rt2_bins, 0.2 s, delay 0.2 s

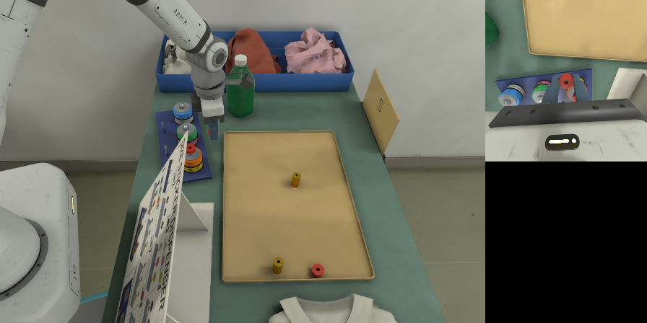R 513 238 105, 1 0 -100, -14 -99 0, 25. Base. Camera 365 -398 720, 22 62 -75, 95 -32 1

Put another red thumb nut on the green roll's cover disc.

0 111 152 125 130 127 150 205 128 128 128
